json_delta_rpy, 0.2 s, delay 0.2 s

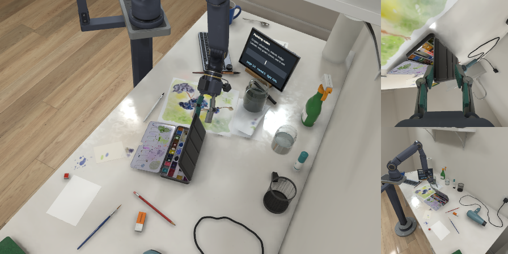R 512 108 854, 60 -37 -71, 77 50 39, 45. Camera 1243 -224 1794, -58 23 -78, 28 96 7

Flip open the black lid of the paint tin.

{"arm": {"position": {"x": 7.3, "y": 15.4, "z": -4.1}, "rotation": {"roll": -7.7, "pitch": 5.9, "yaw": 9.1}}}
